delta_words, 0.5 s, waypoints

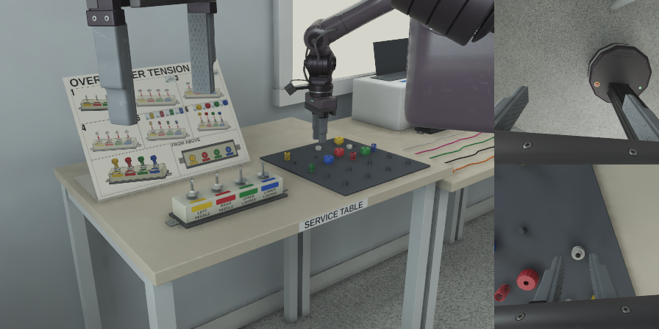R 193 414 1345, 0 100 0, -28 0 96, 29. L -71 87 423, 0 100 0, 44 0 90, 110. Base. Camera 1308, -1 34 94, 100 3 0

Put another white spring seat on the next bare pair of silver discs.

R left 2 tipaway 0 L right 0 tipaway 0 B500501500
